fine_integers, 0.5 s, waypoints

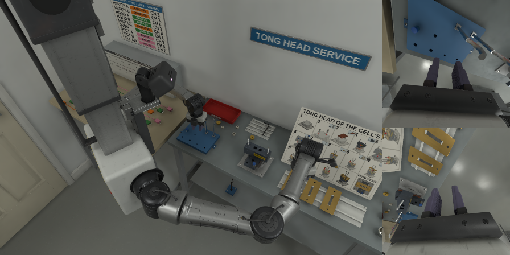R 604 -374 205, 0 0 -100, -41 -91 0, 26. L 416 155 127, 1 0 -100, 62 -79 0, 30. Base. Camera -13 -735 1215, 27 62 -74, 87 -48 -8
60411,-37370,20506,-30713,6601,-1,2577,41567,15494,12662,29686,10223,75,3004,0,0,0

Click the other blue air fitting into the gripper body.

60402,-37371,20497,-30721,6603,4,2577,38567,24077,6893,29434,11010,28,3004,-13,-1,3
